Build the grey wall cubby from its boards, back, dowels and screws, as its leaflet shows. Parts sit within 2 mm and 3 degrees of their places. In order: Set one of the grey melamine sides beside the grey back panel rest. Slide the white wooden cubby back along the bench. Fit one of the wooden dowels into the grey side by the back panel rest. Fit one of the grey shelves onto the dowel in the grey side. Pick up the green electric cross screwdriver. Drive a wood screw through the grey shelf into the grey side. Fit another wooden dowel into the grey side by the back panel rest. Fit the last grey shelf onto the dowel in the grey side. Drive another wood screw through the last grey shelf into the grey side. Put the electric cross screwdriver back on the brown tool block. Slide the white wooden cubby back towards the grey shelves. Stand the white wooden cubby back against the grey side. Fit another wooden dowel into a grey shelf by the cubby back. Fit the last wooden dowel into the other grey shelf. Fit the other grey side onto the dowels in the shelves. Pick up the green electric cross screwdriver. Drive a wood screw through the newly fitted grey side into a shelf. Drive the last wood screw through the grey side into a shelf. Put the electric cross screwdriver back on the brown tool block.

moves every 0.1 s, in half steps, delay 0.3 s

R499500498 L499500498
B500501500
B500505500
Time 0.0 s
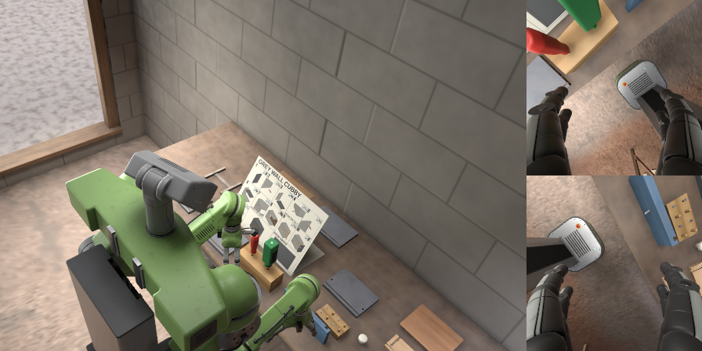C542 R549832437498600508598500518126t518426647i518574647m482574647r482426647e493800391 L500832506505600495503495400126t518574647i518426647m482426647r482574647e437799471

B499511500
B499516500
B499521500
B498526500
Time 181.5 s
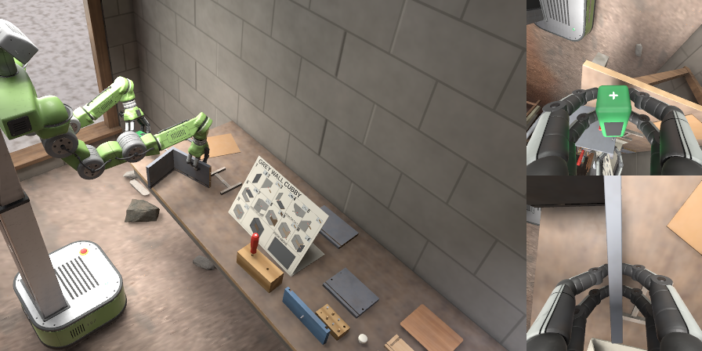C542 R453858653490599507554499584008t518490645i518513646m482513646r482490646e395799607 L380860700531587462553517583035t519524646i518473645m482474645r482525645e306827674

R480522511 L519496484
hold
hold
hold
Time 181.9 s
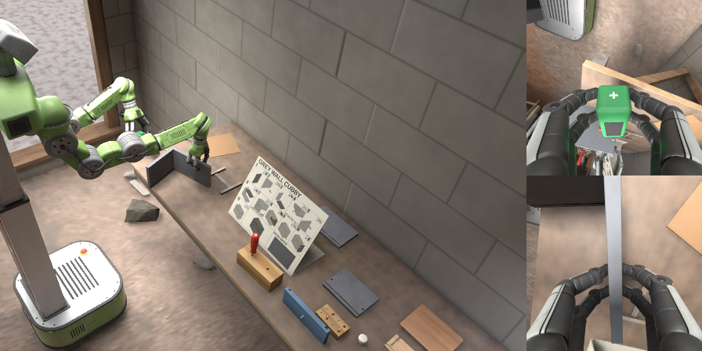C542 R453858653490599507554499584008t518490645i518513646m482513646r482490646e395799607 L380860699531587462553517583035t519524646i518473645m482474645r482525645e306827674

hold
hold
hold
hold
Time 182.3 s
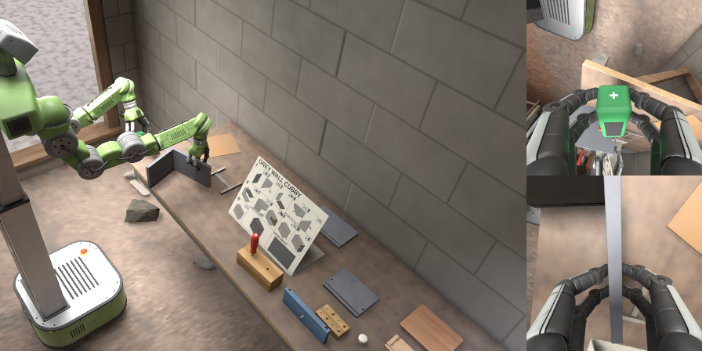C542 R453858653491599507554499584008t518490645i518513646m482513646r482490646e394799607 L381860699531587462553517583035t519524646i518473645m482474645r482525645e306827674

hold
hold
L513494488
hold
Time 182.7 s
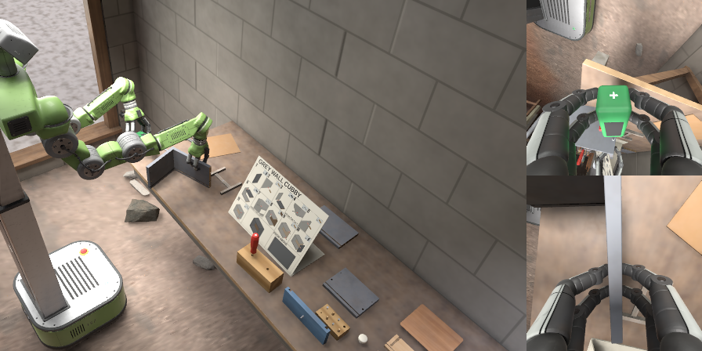C542 R453858653491599507554499584008t518490645i518513646m482513646r482490646e394799607 L381860699531587462553517583035t519524646i518473645m482474645r482525645e306827674

hold
hold
hold
hold
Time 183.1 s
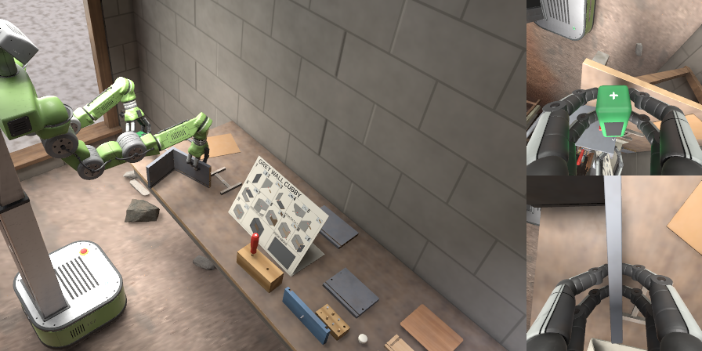C542 R453858653490599507554499584008t518490645i518513646m482513646r482490646e394799607 L381860699531587462553517583035t519524646i518473645m482474645r482525646e306827673

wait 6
R482518511 L509494492
R484516510 L504494495
R486512507 L500494497
R488508505 L496494499
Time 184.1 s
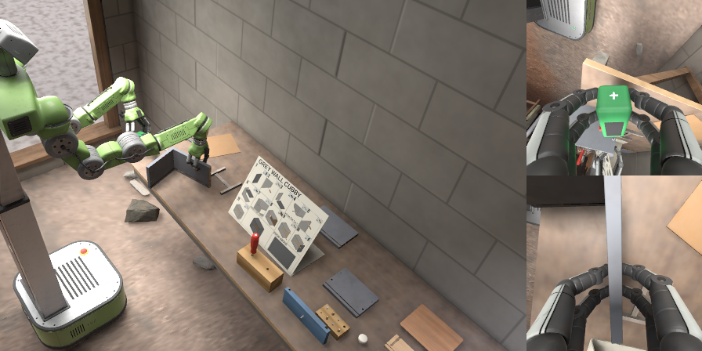C542 R453858653490599507554499584008t518490645i518513646m482513646r482490646e394799607 L381860699531587462553518583035t519524646i518473645m482474645r482525646e306827674

R490506502 L486494507
R494502500 L474494515
R497498497 L454496526
R498496496 L444498534
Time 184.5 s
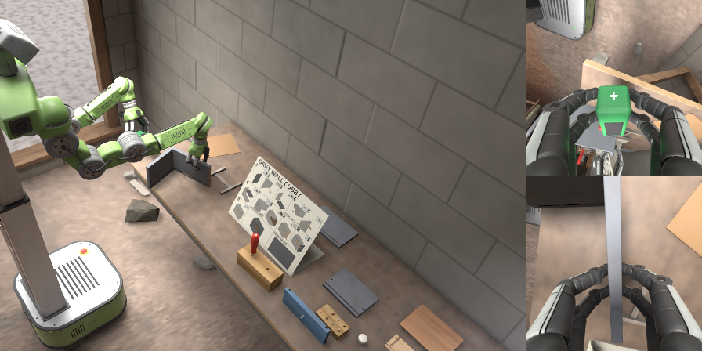C542 R453858654489599507553500585008t518490645i518513646m482513646r482490646e394799607 L380860699532587462553517583035t519524646i518473645m482474645r482525646e305827673

L462498523
hold
R500496497
L498496499
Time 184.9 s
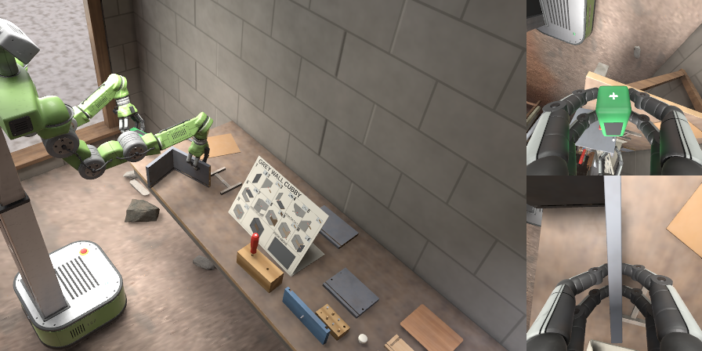C542 R453858654489599507553500585008t519490645i518513646m482513646r482490646e395799607 L371859705533587463553516583035t519524646i518473645m482474645r482525646e301827674

hold
hold
hold
hold
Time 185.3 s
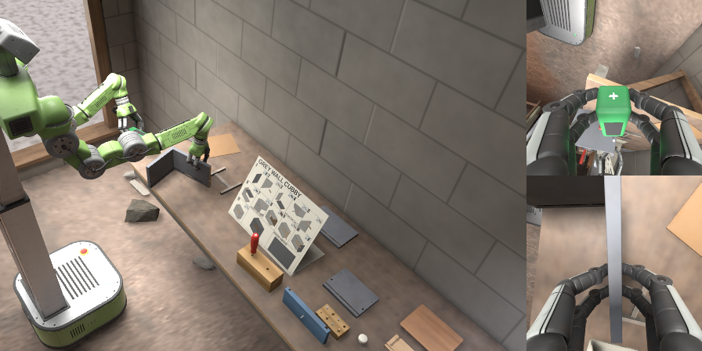C542 R453858653489599507553500585008t519490645i518513646m482513646r482490646e395799607 L371859705532587462553516583035t519524646i518473645m482474645r482525646e300827674

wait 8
L491498535
L485498572
L485498588
L484498586500502500500
L485498585
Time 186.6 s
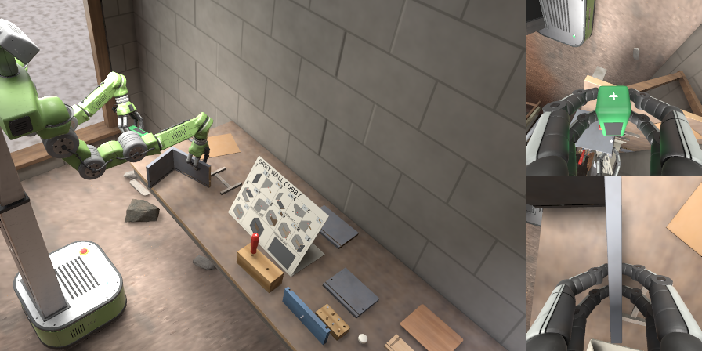C542 R453858653489599507553500585008t519490645i518513646m482513646r482490646e395799607 L370860711532587462553516583035t519524646i518473645m482474646r482525646e301826676

L484496579
L488496548
R497494497
R494484498498500496500 L497496497
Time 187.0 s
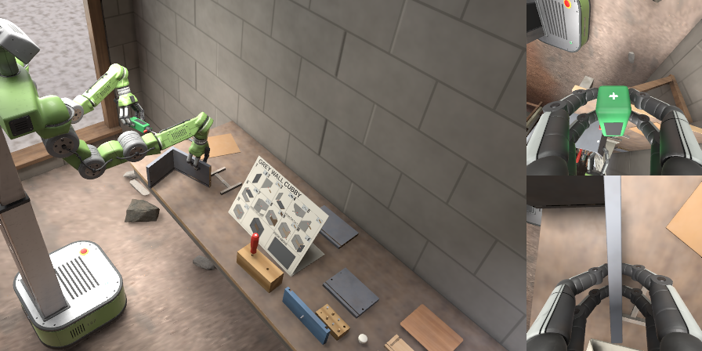C542 R453858654489599507553500585008t519490645i518513646m482513646r482490646e395799607 L367860730531587461554517582034t519524646i518473645m482474646r482525646e305821689

R493472499494500489500
R490460502487500481500
R488454505481500473500
R492452503479500469500
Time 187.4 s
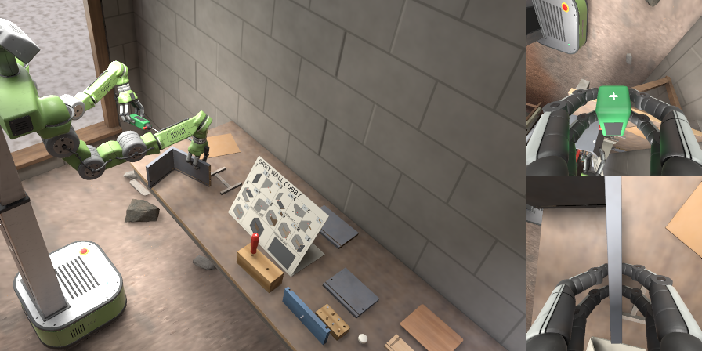C542 R453856654492599506553500585008t519490645i518513646m482513646r482490646e394799607 L366860734532587462554517583034t519524646i518473645m482474646r482525646e305819693

R498454499478500468500i500452463
R507458492478500468500
R513462488478500465500
R516466485476500463500
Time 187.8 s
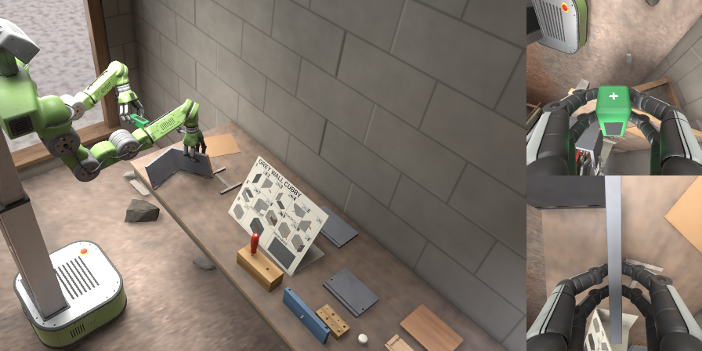C542 R452847654514599492553500585008t519490645i518513646m482513646r482490646e386799609 L366860734532587462554516583034t519524646i518473645m482474646r482525646e305819693

R516474485476500463500
R513480488475498462500
R509488489475500462500
R504494493475500462500
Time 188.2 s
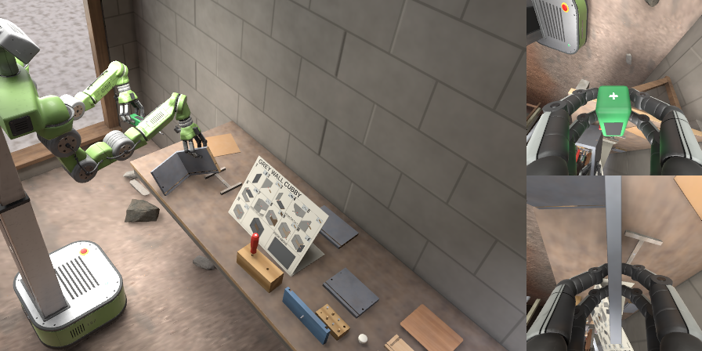C542 R456840651540588475553500585008t519490645i518513646m482513646r482490646e380803612 L366860734532587462554516583034t519524646i518473645m482474646r482525646e305819693

R496500499473500461500
R477508512473500461500
R458516521475498462500
R452520525478498465500
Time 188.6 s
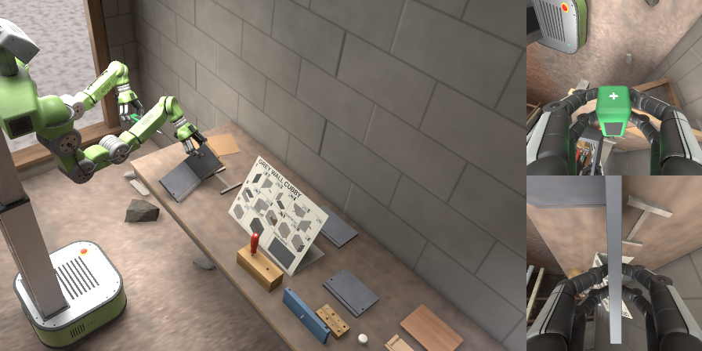C542 R459838650563567461553500585008t519490645i518513646m482513646r482489646e374810614 L366860734532587462554516583034t519524646i518473645m482474646r482525646e305819693

R456520523479500469500
R460522521482500471500
R465522520484500476500
R467522517486500477500
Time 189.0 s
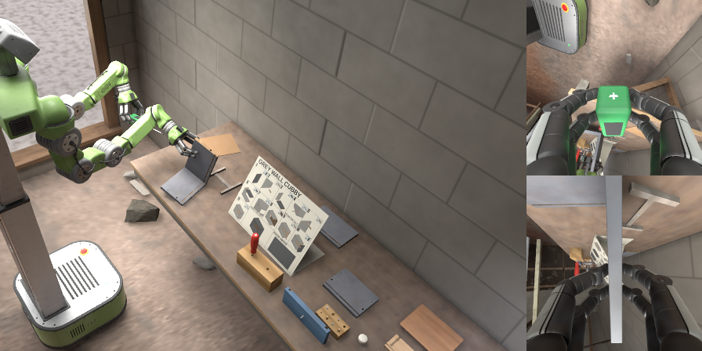C542 R452841654578539451553500585008t519490645i518513646m482513646r482490646e366817616 L366860734532587462554516583034t519524646i518473645m482474646r482525646e305819693

R471520515487498481500
R481516507492498488500
R493512499
hold
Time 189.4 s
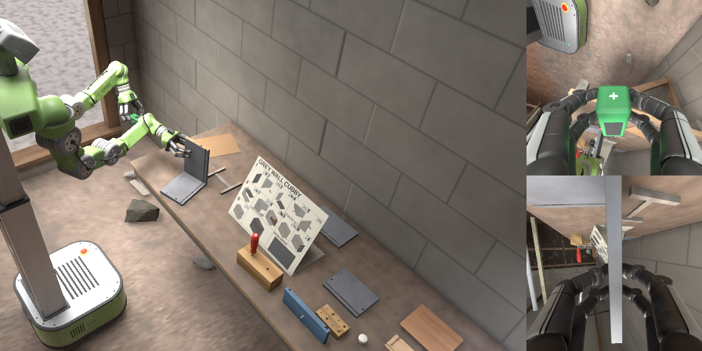C542 R444845659584517448553500585008t519490645i518513646m482513646r482490646e362820621 L366860734532587462554516583034t519524646i518473645m482474646r482525646e305819693

hold
hold
hold
hold
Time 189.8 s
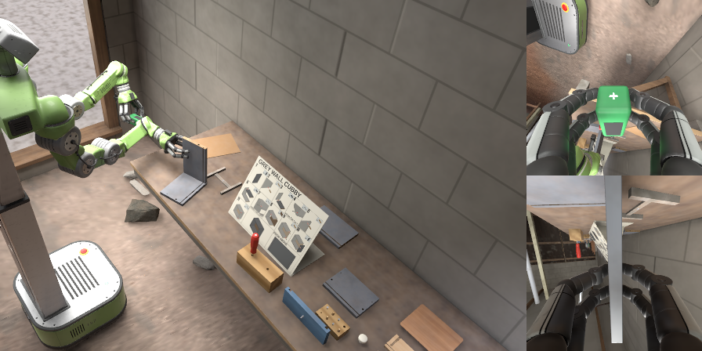C542 R443846660585512448552500585008t518490645i518513646m482513646r482490646e361821623 L366860734532587462554516583034t519524646i518473645m482474646r482525646e305819693

L503496497i499550471m499551469r499451470
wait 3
R498504496t500518491i500472486m500472486r500528485
R498500496t500499500i500499500m500499500r500501500
R498498496502500501500i500501500m500501500r500499500
Rt500499500i500501500m500501500r500499500
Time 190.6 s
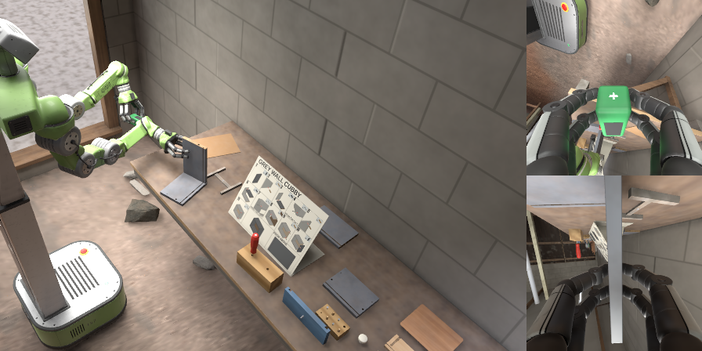C542 R443846660585513448552500585008t518490645i518513646m482513646r482490646e361821623 L366860734532587462554516583034t519524646i518473645m482474646r482525646e306819693

Rt500499499i500501499m500501499r500499499
Rt500498499i500501499m500501499r500499499 Li499550471m499551468r499451470
Rt500490500i500508499m500508499r500489499
Rt500489501i500512500m500511500r500487500
Ri500508500m500509500
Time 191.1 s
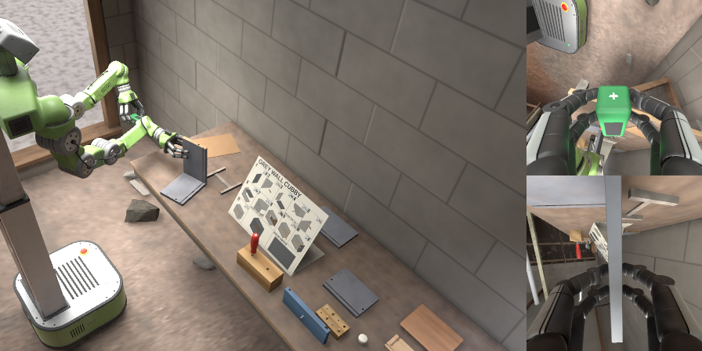C542 R442846660584513448552500585013t519487646i518516647m482516647r482487647e361821622 L366860734532587462554516583034t519524646i518473645m482474646r482525646e305819693

Rt500496501i500504501m500504501r500495501 Li499550471m499551468r499451470
R496498499t500501501i500498501m500497501r500503501 L497494497500496500500i499550471m499551468r499451470
R477494512t500504500i500496500m500496500 L493484502496474507500i499550471m499551468r499451470
R455490525t500505500i500495500m500494500r500505500 L485472508494452516500i499550471m499551468r499451470
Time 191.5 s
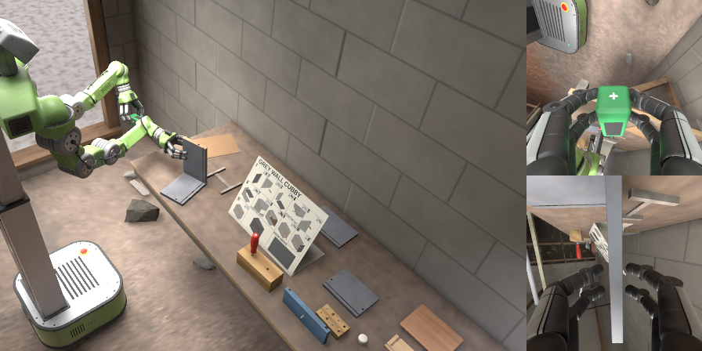C542 R443846660584513448552500585033t518477646i518526646m482525646r482476646e361821622 L366860734532587462554516583034t519524646i518473645m482474646r482525646e305819693

R440488527503500500500t500505500i500494500m500494500r500505500 L480466511491438519500i499550471m499551468r499451470e487500491
R434486522507500498500t500501500i500498500m500498500r500501500e487504509 L478466513490430518500i499550471m499551468r499451470e485498490
R436484495519500493500t500509497i500486495m500486495r500515495e469516478 L478464513488428516500i499550471m499551468r499451470e493496496
R439482466532498488500t500501500i500498500m500499500r500501500 L478460513487424515500i499550471m499551468r499451470
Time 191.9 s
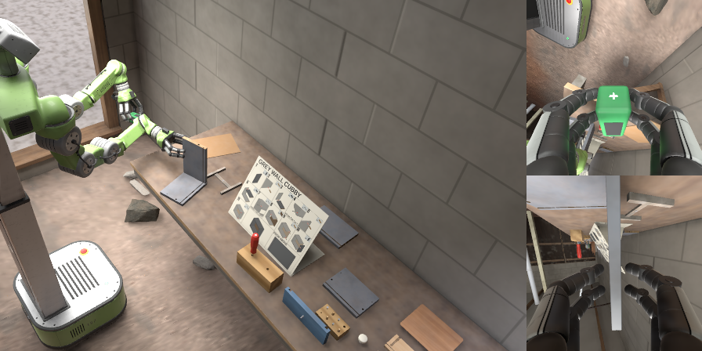C542 R438845663585513448552500585028t519479646i518523647m482523647r482478647e359820624 L365857735533588466536521591034t519524646i518473645m482474646r482525646e304818692

R452480442543502484500t500506498i500490497m500490497r500510497 L477460512487420512500i499550471m499551468r499451470
R468474433553506485500t500496502i500504502m500505502r500494502 L477458512485416511500i499550471m499551468r499451470
R489472427560510486500 L477458514482414508500i499550471m499551468r499451470
R510470424564516487500 L474460517482412506500i499550471m499551468r499451470
